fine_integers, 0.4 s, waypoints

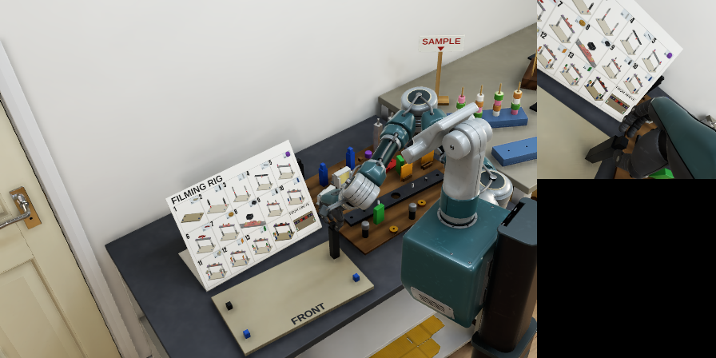R 433 -49 916, 4 -2 -100, 96 -28 5, 26, tips 15 26 124, 23 67 125, 6 67 125, -10 43 56, -22 42 51. Base. Camera -332 864 2085, 57 -52 -64, -73 -67 -11
43256,-4927,91589,24835,18528,367,2601,1500,2634,12403,2340,6748,12508,590,6723,12498,-991,4274,5552,-2183,4151,5073,0,0,0

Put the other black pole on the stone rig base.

45681,-8968,94388,25245,17996,347,3423,1501,2174,12400,2341,7196,12508,591,7195,12501,-987,4046,6287,-2102,3965,5709,-5,-1,-1
